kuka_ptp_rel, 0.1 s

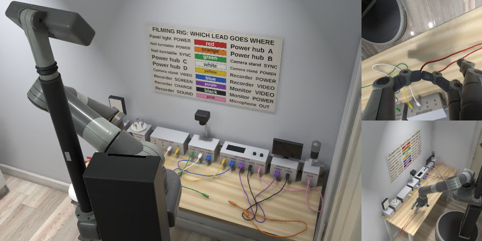R joints -77 57 -51 124 -89 -42 109, 452 220 113, 12 -2 -99, 63 77 6, 0, tips 0 -11 159, 30 94 176, 0 7 161, -30 95 176. Torso joints 857. Base. Camera -809 -318 1312, 79 17 -59, 16 -99 -6

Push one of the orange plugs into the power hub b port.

PTP_REL {A1 1.64, A2 1.62, A3 2.06, A4 1.43, A5 5.74, A6 0.77, A7 -6.36}
